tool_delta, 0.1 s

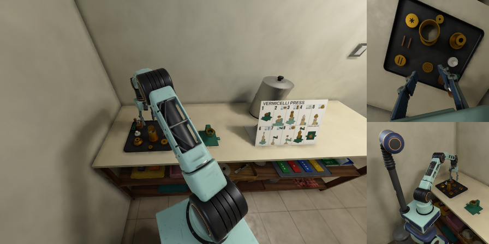R -244 598 619, 0 100 0, -78 0 -63, 64. Base. Head -22 45. Camera 1498, 0 71 71, 100 0 0

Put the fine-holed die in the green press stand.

R492497523500498498500
